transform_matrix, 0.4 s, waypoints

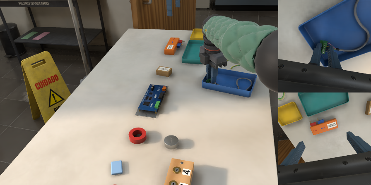R 883 -85 205, 0 0 -100, 0 100 0, 110. L 658 166 25, 0 0 -100, -71 71 0, 18. Camera 514 1069 607, 38 -73 -58, -91 -39 -10
right matrix: -1.000 0.000 -0.002 0.883 0.000 1.000 -0.002 -0.085 0.002 -0.002 -1.000 0.205; gripper: 0.110
left matrix: -0.708 -0.707 0.000 0.658 -0.707 0.708 -0.002 0.166 0.001 -0.001 -1.000 0.025; gripper: 0.018

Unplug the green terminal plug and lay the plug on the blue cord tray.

right matrix: -1.000 -0.001 -0.001 0.883 -0.001 1.000 -0.002 -0.085 0.001 -0.002 -1.000 0.205
left matrix: -0.707 -0.707 0.001 0.658 -0.707 0.707 -0.002 0.167 0.001 -0.002 -1.000 0.030; gripper: 0.024
